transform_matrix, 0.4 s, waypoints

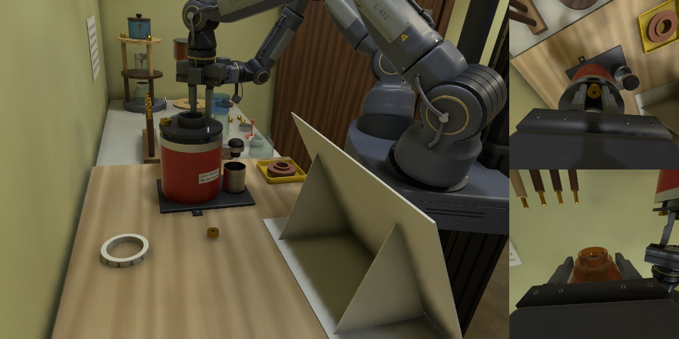R 620 -247 262, 82 57 0, -57 82 0, 79. L 563 -42 207, 0 0 -100, -98 18 0, 28. Base. Camera 406 836 470, 1 -91 -42, -100 -5 7
right matrix: 0.001 -0.566 0.824 0.620 0.001 0.824 0.566 -0.247 -1.000 0.000 0.001 0.262; gripper: 0.079
left matrix: -0.181 -0.984 -0.004 0.563 -0.984 0.181 0.005 -0.042 -0.004 0.005 -1.000 0.207; gripper: 0.028
base: 0.000 0.000 0.000

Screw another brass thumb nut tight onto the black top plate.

right matrix: 0.002 -0.566 0.824 0.620 0.001 0.824 0.566 -0.246 -1.000 0.000 0.002 0.262; gripper: 0.077
left matrix: -0.261 -0.965 -0.005 0.563 -0.965 0.261 0.006 -0.042 -0.004 0.006 -1.000 0.206; gripper: 0.015
